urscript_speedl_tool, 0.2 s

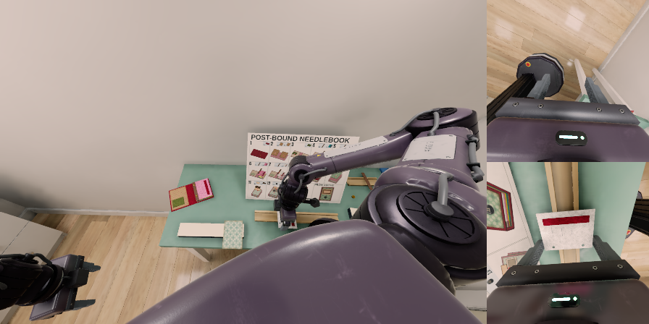R 159 662 242, 0 100 0, -4 0 -100, 97. L -421 566 10, 0 100 0, -34 0 94, 70. Base. Head -29 52. Camera 1485, 0 79 62, 100 0 0

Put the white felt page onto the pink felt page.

speedl(in_tool([-0.008, 0.001, 0.002, 0.00, 0.00, 0.00]), a=5) # right
rq_move(43) # right
speedl(in_tool([0.000, 0.000, 0.000, 0.00, 0.00, 0.00]), a=5) # left
rq_move(93) # left
set_base([0.000, 0.000, 0.00])
set_head([0.00, 0.00])
